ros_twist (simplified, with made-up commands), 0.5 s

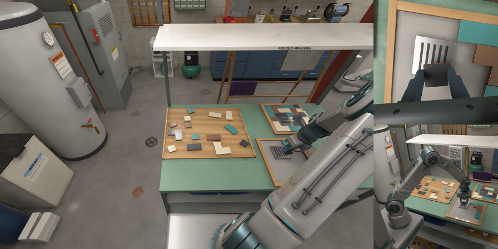R 465 -336 67, 17 5 -98, 27 -96 0, 38. Base. Camera 4 151 717, 69 1 -72, 2 -100 0

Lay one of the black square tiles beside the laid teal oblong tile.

twist: {linear: {x: -0.149, y: -0.177, z: -0.002}, angular: {x: -0.01, y: 0.00, z: -0.28}}
gripper: {position: 0.000}
cmd_vel: {linear: {x: 0.000, y: 0.000}, angular: {z: 0.000}}
